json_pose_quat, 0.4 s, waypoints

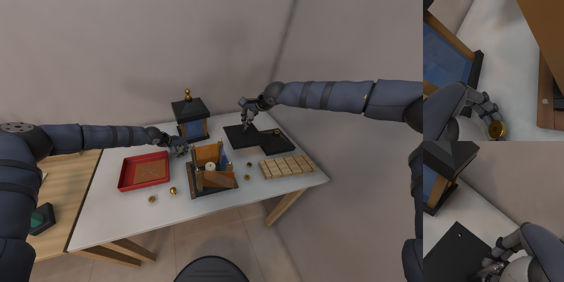R 663 -162 180, 1 0 -100, 96 27 1, 3, tips 15 36 124, 24 56 125, 7 54 125, -10 43 56, -22 42 51. L 615 156 14, 0 1 -100, -77 63 1, 18, tips 15 -30 124, 23 -63 125, 6 -63 125, -10 -43 55, -22 -42 51. Base. Head 0 45. Camera 132 0 590, 71 0 -70, 0 -100 0
{"right": {"position": [0.663, -0.162, 0.180], "rotation": [0.003, 0.606, 0.796, 0.001], "gripper": 0.003, "thumb": [0.015, 0.036, 0.124], "index": [0.024, 0.056, 0.125], "middle": [0.007, 0.054, 0.125], "ring": [-0.010, 0.043, 0.056], "little": [-0.022, 0.042, 0.051]}, "left": {"position": [0.615, 0.156, 0.014], "rotation": [0.001, -0.429, 0.903, 0.003], "gripper": 0.018, "thumb": [0.015, -0.030, 0.124], "index": [0.023, -0.063, 0.125], "middle": [0.006, -0.063, 0.125], "ring": [-0.010, -0.043, 0.055], "little": [-0.022, -0.042, 0.051]}, "base": [0.000, 0.000, 0.000], "head": [0.001, 0.782]}

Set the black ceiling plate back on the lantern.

{"right": {"position": [0.651, -0.152, 0.253], "rotation": [0.002, 0.606, 0.796, 0.001], "gripper": 0.000, "thumb": [0.015, 0.046, 0.121], "index": [0.022, 0.051, 0.124], "middle": [0.006, 0.049, 0.123], "ring": [-0.010, 0.044, 0.056], "little": [-0.021, 0.041, 0.052]}, "left": {"position": [0.614, 0.156, 0.015], "gripper": 0.003, "thumb": [0.016, -0.048, 0.119], "index": [0.022, -0.054, 0.122], "middle": [0.006, -0.055, 0.122], "ring": [-0.010, -0.043, 0.056], "little": [-0.021, -0.041, 0.051]}, "head": [0.002, 0.783]}
